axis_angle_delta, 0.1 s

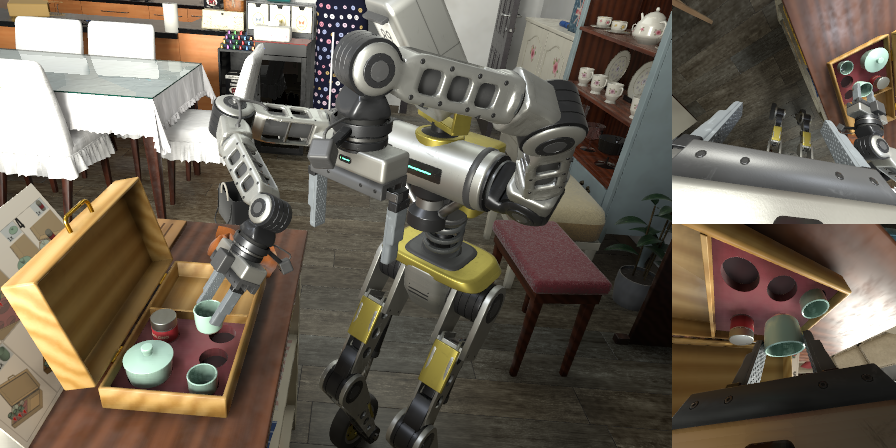R 543 -119 135, 57 -13 -81, 22 97 0, 52. L 513 169 411, 0 0 -100, 0 -100 0, 110. Base. Camera 941 513 726, -66 -57 -48, -68 73 6

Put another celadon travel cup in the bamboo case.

right position: 0.6 0.8 -1.0; rotation: 0.32 -0.20 0.93 0.9; gripper: 4.6
left position: 0.0 0.0 0.0
base: 0.0 0.0 0.0
